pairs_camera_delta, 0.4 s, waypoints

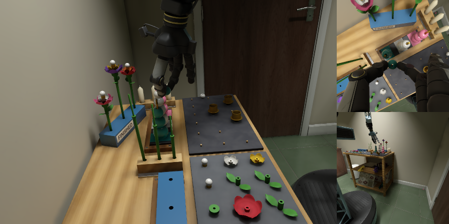R -5 -74 728, -12 81 57, 52 -44 73, 22, tips 0 -24 176, 30 103 173, 0 21 178, -30 100 175. Base. Camera 1252, -10 -88 -46

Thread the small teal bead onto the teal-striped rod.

position x=-17 y=-1 z=-23 rotation rx=-0.2 ry=+0.3 rz=+0.6 grip=-15 thumb thumb_x=+0 thumb_y=+6 thumb_z=-2 index index_x=+0 index_y=+5 index_z=-3 middle middle_x=+0 middle_y=-8 middle_z=-3 ring ring_x=+0 ring_y=+0 ring_z=+0 | base forward=+0 left=+0 turn_left=+0.0
